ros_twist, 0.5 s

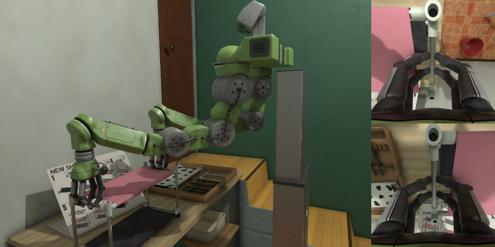R 438 161 1000, 1 1 -100, 0 100 1, 5, tips 18 -8 146, 18 13 146, -18 12 146, -18 -8 145. L 441 585 999, 0 -1 -100, 1 100 -1, 5, tips 19 9 145, 18 -12 145, -18 -12 146, -18 9 145. Base. Camera -255 1183 1373, 47 -87 -14, -88 -47 -3

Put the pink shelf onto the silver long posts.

right_twist: {linear: {x: 0.001, y: 0.006, z: 0.012}, angular: {x: 0.00, y: 0.00, z: 0.00}}
right_gripper: {position: 0.010}
right_thumb: {thumb_x: 0.000, thumb_y: -0.074, thumb_z: 0.046}
right_index: {index_x: 0.000, index_y: 0.100, index_z: 0.079}
right_middle: {middle_x: 0.000, middle_y: 0.099, middle_z: 0.074}
right_ring: {ring_x: 0.000, ring_y: -0.086, ring_z: 0.058}
left_twist: {linear: {x: 0.000, y: 0.002, z: 0.006}, angular: {x: 0.00, y: 0.00, z: 0.00}}
left_gripper: {position: 0.010}
left_thumb: {thumb_x: 0.000, thumb_y: 0.067, thumb_z: 0.040}
left_index: {index_x: 0.001, index_y: -0.098, index_z: 0.073}
left_middle: {middle_x: 0.001, middle_y: -0.098, middle_z: 0.075}
left_ring: {ring_x: 0.001, ring_y: 0.091, ring_z: 0.065}
cmd_vel: {linear: {x: 0.000, y: 0.000}, angular: {z: 0.000}}
